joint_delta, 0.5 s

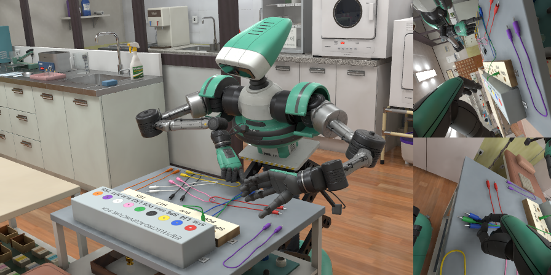R joints 91 37 -85 139 60 -74 38, 324 28 25, -6 -14 -99, 42 90 -15, 0, tips 33 78 94, 29 110 121, 6 40 64, -10 38 59, -22 38 54. L joints 77 64 -47 63 140 -84 -154, 639 355 146, 74 -51 -43, 57 82 0, 96, tips 15 12 123, 21 -106 124, 4 -106 125, -13 -107 122, -28 -104 102. Torso joints 113. Base. Camera 1573 1043 676, -71 -64 -28, -66 75 -5

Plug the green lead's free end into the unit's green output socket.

R501457477502470488546500t500500500i500500500m500499500r500500500l501500500 L500499500499500500499500 B500500500
